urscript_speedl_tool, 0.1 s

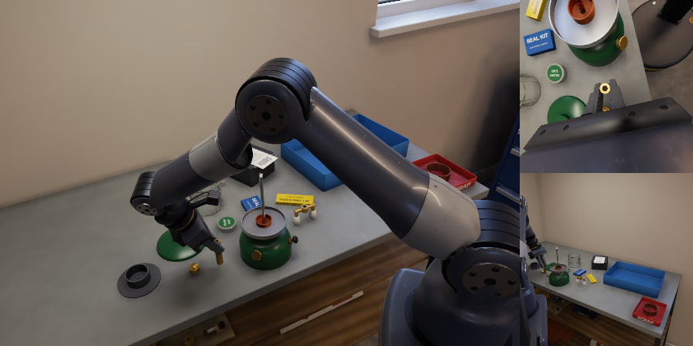R -137 624 613, 42 88 22, 45 0 -89, 15. Base. Camera 710, -3 57 82, 100 6 0

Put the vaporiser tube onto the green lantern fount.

speedl(in_tool([0.130, 0.004, -0.185, 0.00, 0.00, 0.00]), a=5)
rq_move(236)
set_base([0.000, 0.000, 0.00])
